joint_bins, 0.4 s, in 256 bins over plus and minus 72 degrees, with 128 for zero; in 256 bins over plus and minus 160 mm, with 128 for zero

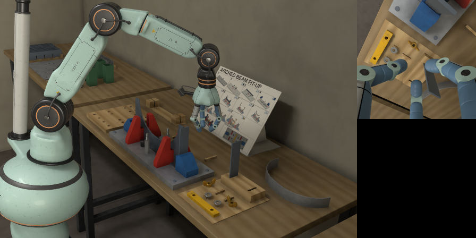R joints 37 19 89 5 66 -44, 406 -305 1094, 0 -1 -100, 100 9 0, 30, tips 0 -23 146, 20 11 146, -20 11 147. Torso joints 282. Base. Camera -456 -1352 1706, 53 75 -40, 82 -57 4

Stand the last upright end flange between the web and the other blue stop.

131 132 127 127 107 65 54 128 128 128 128 128 128 128 128 128 128 128 128 128
